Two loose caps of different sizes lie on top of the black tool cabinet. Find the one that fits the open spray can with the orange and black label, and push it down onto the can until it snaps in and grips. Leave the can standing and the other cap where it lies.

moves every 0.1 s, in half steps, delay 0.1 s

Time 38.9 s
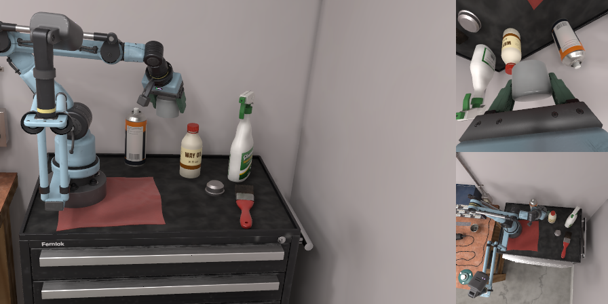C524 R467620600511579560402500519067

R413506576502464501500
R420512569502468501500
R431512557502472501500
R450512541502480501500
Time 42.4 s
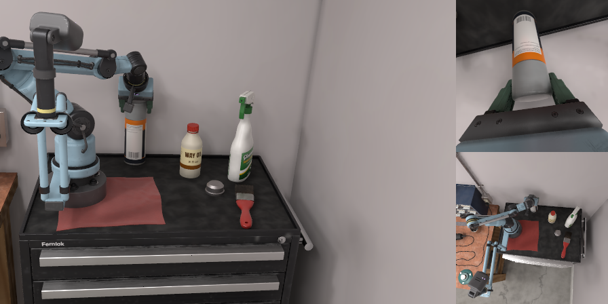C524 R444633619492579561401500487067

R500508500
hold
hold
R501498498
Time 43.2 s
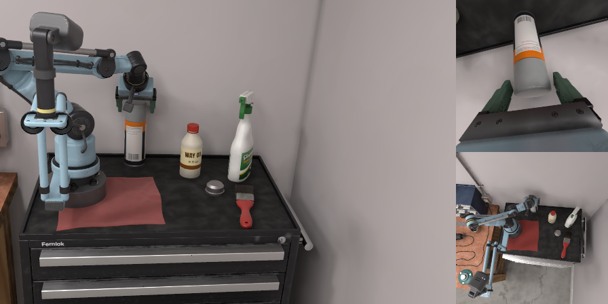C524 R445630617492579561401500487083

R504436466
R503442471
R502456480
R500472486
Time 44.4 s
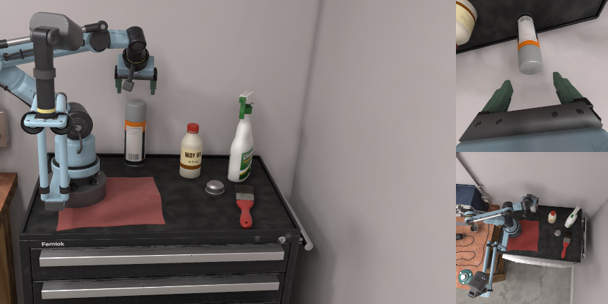C524 R446615610492579561401500487083

hold
hold
hold
hold
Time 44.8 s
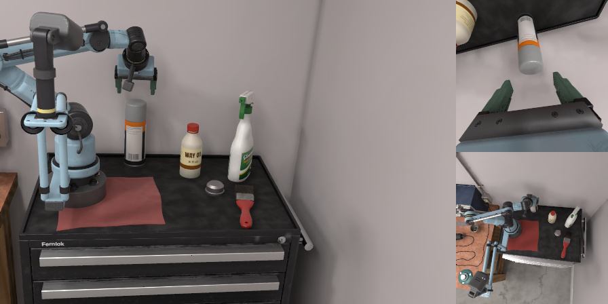C524 R446615610492579561401500487083

done
